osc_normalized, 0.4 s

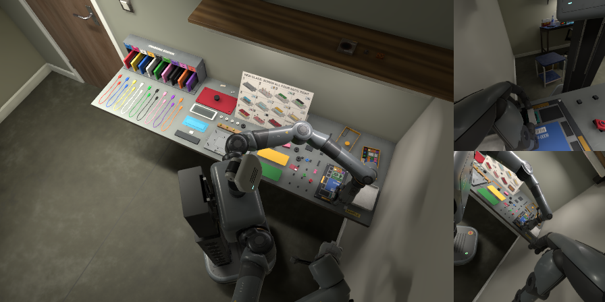R 276 -317 1180, -4 -24 -97, 65 73 -21, 96, tips 17 -13 122, 29 106 123, 6 107 125, -18 107 121. L 516 0 829, -32 29 -90, 52 85 9, 15, tips 16 -24 108, 26 -66 109, 6 -45 63, -14 -43 57. Base. Camera 14 -427 2304, 2 48 -88, 98 -20 -8

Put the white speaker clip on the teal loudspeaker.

[0.000, 0.000, 0.000, 0.000, 0.000, 0.000, -1.00, 0.000, 0.000, 0.000, 0.000, 0.000, 0.000, 0.000, 0.000, 0.000, 0.000, 0.000, 0.000, 0.000, 0.000, 0.000, 0.000, 0.000, 0.000, 0.58, 0.001, 0.020, 0.002, 0.000, -0.022, -0.009, 0.000, 0.000, 0.000, 0.000, 0.000, 0.000, 0.000, 0.000, 0.000]
